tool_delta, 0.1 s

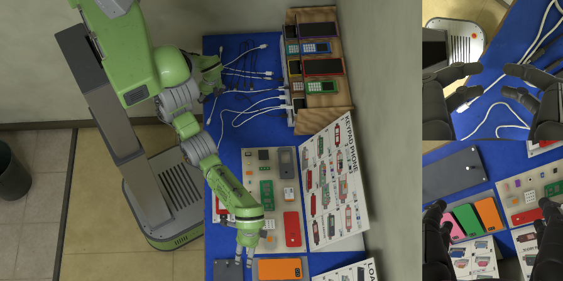R 25 1521 428, 0 100 0, 29 0 96, 126, tips 18 -74 147, 18 74 147, -18 74 147, -18 -74 147. L -115 1689 1095, -9 99 14, 85 0 53, 24, tips 18 20 131, 18 -20 131, -18 -20 131, -18 20 130. Base. Camera 2527, -6 88 46, 100 6 0

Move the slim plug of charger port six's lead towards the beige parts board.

R500500500500500500500i500500500m500500500r500500500 L523513504506498463501i500499500m500500500r500500500 B500500500
